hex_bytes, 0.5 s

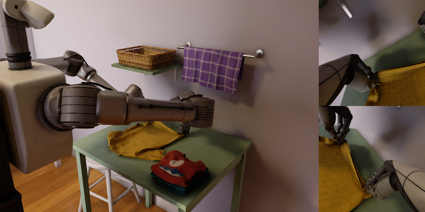R 121 636 1259, -7 99 -8, 19 9 98, 0, tips 18 46 134, 27 55 136, 5 54 137, -11 51 131. L -51 622 1378, 7 99 8, -46 10 -88, 0, tips 18 -48 133, 27 -54 136, 7 -59 137, -11 -51 132. Base. Camera 662, 0 36 93, 100 0 0

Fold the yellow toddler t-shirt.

800800800800800800FFF8008008008008008008008008008008008008367EF7FF7FF7F546EFFF800800800800800800800800800800800800800800800
